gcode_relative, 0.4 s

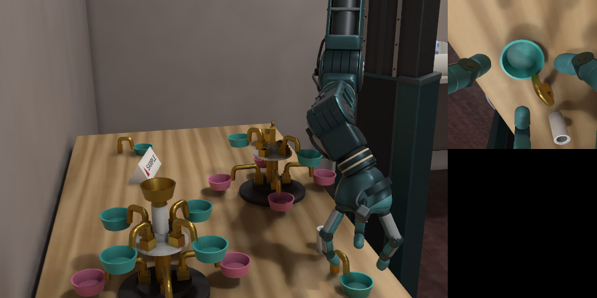R 429 281 77, 0 0 -100, 4 -100 0, 72, tips 0 -44 152, 39 22 152, -38 22 152. Base. Camera 1220 763 598, -66 -67 -34, -71 70 -2

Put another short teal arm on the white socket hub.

G91 G1 X0.1 Y0.1 Z-8.1 A0.0 B0.0 C0.0 S71.8
